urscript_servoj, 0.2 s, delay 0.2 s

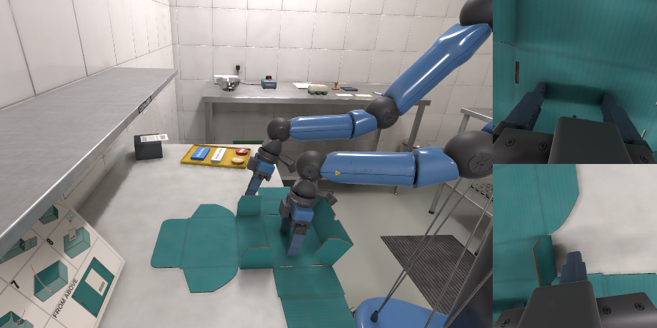R joints -1 33 54 7 -65 0, 703 -181 900, 37 12 -92, 1 -99 -12, 0. L joints -23 35 47 -3 -74 22, 617 3 867, 16 0 -99, -2 -100 0, 85. Torso joints 777. Base. Camera 808 614 1387, -10 -90 -43, -99 10 3
servoj([-0.0130, 0.5766, 0.9404, 0.1266, -1.1377, -0.0079]) # right
rq_move(255) # right
servoj([-0.3983, 0.6146, 0.8155, -0.0589, -1.2879, 0.3862]) # left
rq_move(25) # left
set_torso([0.777])
set_base([0.000, 0.000, 0.0000])

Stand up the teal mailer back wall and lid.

servoj([-0.0783, 0.7115, 0.6107, -0.0561, -0.6963, 0.1246]) # right
rq_move(251) # right
servoj([-0.3980, 0.6295, 0.7402, -0.0552, -1.2306, 0.3868]) # left
set_torso([0.776])
set_base([0.000, 0.000, -0.0002])
